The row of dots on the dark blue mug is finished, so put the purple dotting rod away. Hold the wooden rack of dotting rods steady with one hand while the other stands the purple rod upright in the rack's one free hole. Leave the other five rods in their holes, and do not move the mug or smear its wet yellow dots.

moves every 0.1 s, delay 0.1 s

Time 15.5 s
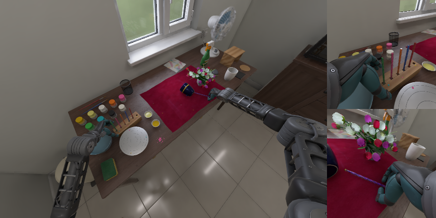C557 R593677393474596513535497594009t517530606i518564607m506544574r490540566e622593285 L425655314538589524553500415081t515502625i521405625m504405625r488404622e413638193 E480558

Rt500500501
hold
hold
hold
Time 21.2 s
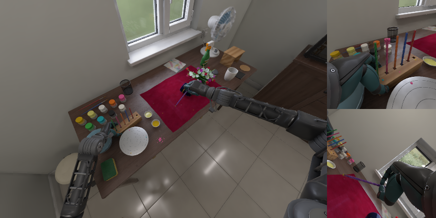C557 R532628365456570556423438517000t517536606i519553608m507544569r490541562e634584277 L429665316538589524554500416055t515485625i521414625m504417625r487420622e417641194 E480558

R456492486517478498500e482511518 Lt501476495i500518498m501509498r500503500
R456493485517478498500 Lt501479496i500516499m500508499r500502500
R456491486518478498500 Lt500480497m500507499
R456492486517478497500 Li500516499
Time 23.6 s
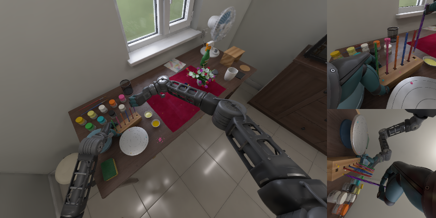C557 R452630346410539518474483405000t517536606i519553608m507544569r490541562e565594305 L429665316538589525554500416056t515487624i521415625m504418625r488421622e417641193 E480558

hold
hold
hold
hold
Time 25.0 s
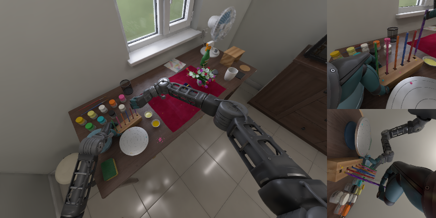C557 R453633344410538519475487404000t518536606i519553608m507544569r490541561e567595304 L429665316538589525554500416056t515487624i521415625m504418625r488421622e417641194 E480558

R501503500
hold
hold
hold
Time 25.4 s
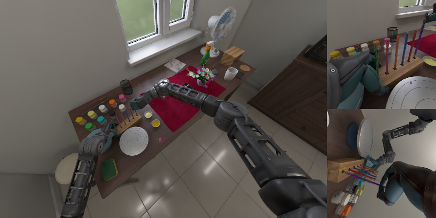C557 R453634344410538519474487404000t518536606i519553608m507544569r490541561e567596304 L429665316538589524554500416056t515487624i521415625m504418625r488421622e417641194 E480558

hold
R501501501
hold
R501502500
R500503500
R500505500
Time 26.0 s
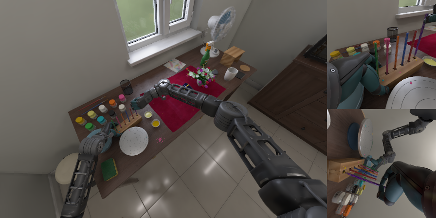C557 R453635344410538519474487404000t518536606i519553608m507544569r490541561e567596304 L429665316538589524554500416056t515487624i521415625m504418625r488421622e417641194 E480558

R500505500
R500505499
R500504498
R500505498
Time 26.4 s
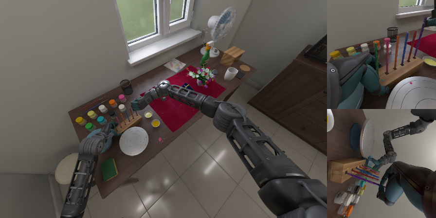C557 R453637344410538519474487404000t518536606i519553608m507544569r490541561e567597304 L429665316538589524554500416056t515487624i521415625m504418625r488421622e417641194 E480558

R500505499
R500505499
R500505499
R500505499
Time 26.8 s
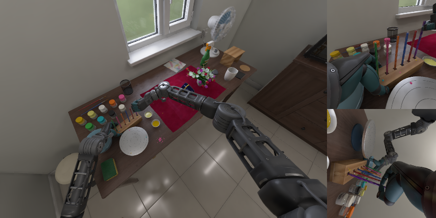C557 R453639344410538519474487404000t518536606i519553608m507544569r490541561e566598303 L429665316538589524554500416056t515487624i521415625m504418625r488421622e417641194 E480558

R500505499
R500505500
R500506500 Lt502472495i499519498m501508499r500503499
R500505500
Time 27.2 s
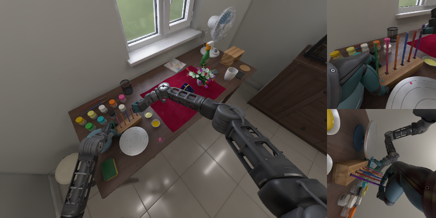C557 R453641343410538519474487404000t518536606i519553608m507544569r490541561e566599303 L429665316538589524554500416056t515487624i521415625m504418625r488421622e417641194 E480558

R500505500
R500505500
R500504500
hold
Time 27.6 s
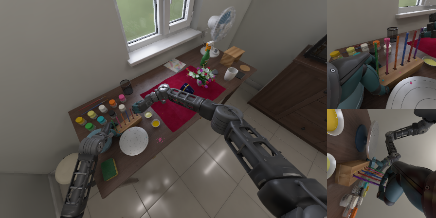C557 R453643343410538519474487404000t518536606i519553608m507544569r490541561e565600302 L429665316538589524554500416056t515487624i521415625m504418626r488421621e417641194 E480558

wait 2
Rt500501500i500499500
Rt500501500i500499500
Rt500498500i500502500
Rt500495500i500505499
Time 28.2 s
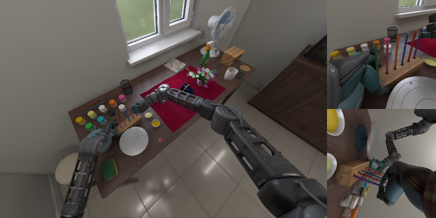C557 R453643343410538519474487404000t518536606i519553608m507544569r490541561e565600302 L429665316538589524554500416056t515487624i521415625m504418626r488421621e417641194 E480558

Rt500491500i499512499m500500501r500500501
Rt500495501m500500503r500499503
Rt500498500i499506500m500500504r500499504
Rm500500504
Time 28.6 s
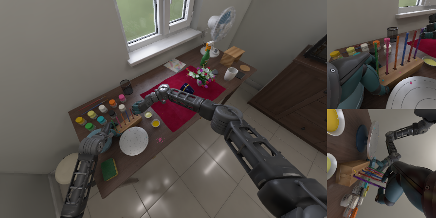C557 R453643343410538519474487404010t518529607i518565607m507544572r490540564e565600302 L429665316538589524554500416056t515487624i521415625m504418626r488421621e417641194 E480558

R502500500i499500500r500500502 Lt501485498i500510499m500504499r500501500
R504499499 Lt501500500i500501500m500501500r500501500
R509496498e513495503 Lt500502500i500498500m500498500r500498500
R514493497 Lt500504500i500496500m500496500r500495500
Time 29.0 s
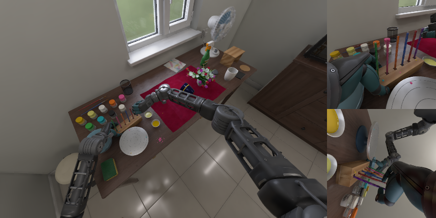C557 R455643343410538519474487404010t518529606i518565607m507544574r490540566e568599303 L429665316538589524554500416059t516489625i521414625m504417626r488420621e417641194 E480558

R519486496 L501498500t499511500i500490500m500489500r500487500
R522479495 L500495499t500512500i500490500m500491500r500488500
R524473495 L498490499t500507500i500496500
R524470495 L496484498i500502500
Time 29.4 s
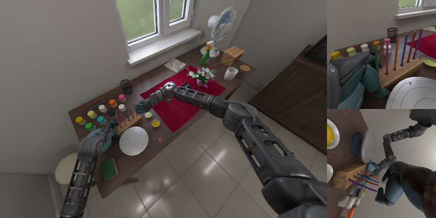C557 R464635341410538519474487404010t518529606i518565607m507544574r490540566e580595304 L429663315538589525554500416080t515500625i521404625m504407626r488407621e417640194 E480558

R520473495 L493477496t500499500
R514481496 L489472493
R508489498 L482470490
L476468487
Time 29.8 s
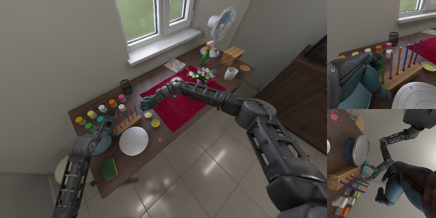C557 R471626340410538519474487404010t518529606i518565607m507544574r490540566e589591303 L424652313538589525554500416078t515500625i521407625m504407626r488407621e412638193 E480558

L474469484
L475470484
L479476486
L485483491
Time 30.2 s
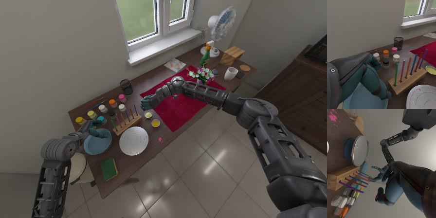C557 R471626340410538519474487404010t518529606i518565607m507544574r490540566e589591304 L414640306538589525554500416078t515500625i521407625m504407626r488407621e405634190 E480558

L492491495
hold
hold
hold
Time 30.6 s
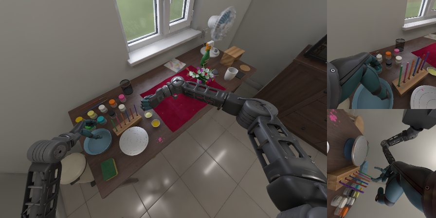C557 R471626340410538519474487404010t518529606i518565607m507544574r490540566e589591304 L412637305538589525554500416078t515500625i521407625m504407626r488407621e404633189 E480558

hold
hold
hold
hold
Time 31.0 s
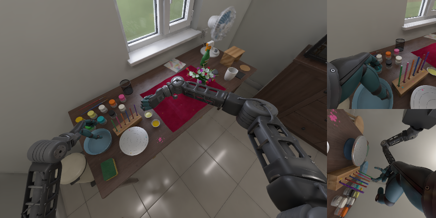C557 R471626340410538519474487404010t518529606i518565607m507544574r490540566e589591304 L412637305538589524554500416078t515500625i521407625m504407626r488407621e404633189 E480558

hold
hold
hold
hold
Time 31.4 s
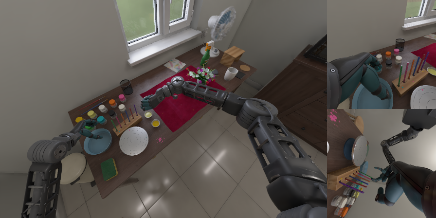C557 R471626340410538519474487404010t518529606i518565607m507544574r490540566e589591304 L412637305538589524554500416078t515500625i521407625m504407626r488407621e404633189 E480558

done
